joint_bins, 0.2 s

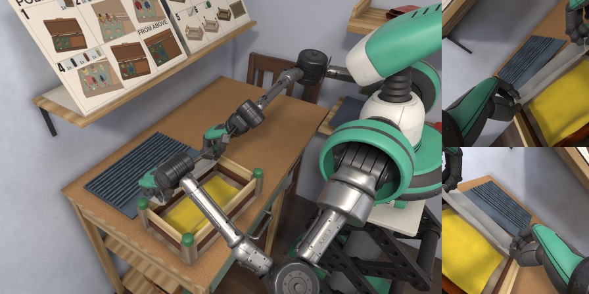R joints 107 -14 -92 77 60 -87 89, 467 228 933, 0 -1 -100, 100 6 0, 0, tips 18 46 122, 23 60 124, 6 46 123, -10 43 56, -22 42 51. L joints 11 61 24 108 70 -83 -6, 480 445 934, -1 0 -100, -98 21 1, 0, tips 17 -43 123, 23 -57 124, 4 -52 125, -10 -42 56, -22 -41 51. Torso joints 194. Base. Camera 35 800 1585, 44 -62 -65, -81 -58 0

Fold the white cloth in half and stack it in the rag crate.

127 128 128 131 127 127 131 0 128 128 128 128 128 128 128 128 128 128 128 128 128 128 128 124 125 133 131 127 127 127 0 128 128 128 128 128 128 128 128 128 128 128 128 128 128 128 128 128 128 128
